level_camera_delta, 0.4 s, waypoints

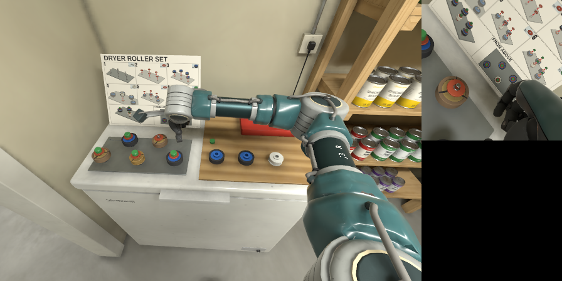R -120 448 460, 0 100 -1, -31 1 95, 19, tips 17 24 106, 17 71 108, 6 43 74, -10 40 66, -22 39 60. Base. Head -26 46. Camera 553, 0 72 69, 100 0 0

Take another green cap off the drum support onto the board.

R373507448500500500499i500500500m500500500r500500500l501500499 B500500500
